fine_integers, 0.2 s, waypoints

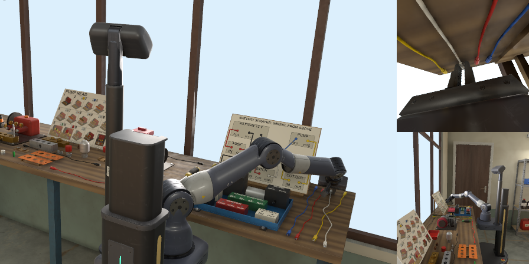R 711 -435 21, 71 5 -71, -7 100 0, 11. Base. Camera -979 -548 674, 88 40 -26, 43 -90 7
71065,-43528,2136,-805,23526,320,1053,0,0,0

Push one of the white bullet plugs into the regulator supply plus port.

68946,-43235,5696,-1699,23351,-207,0,17,-6,-2
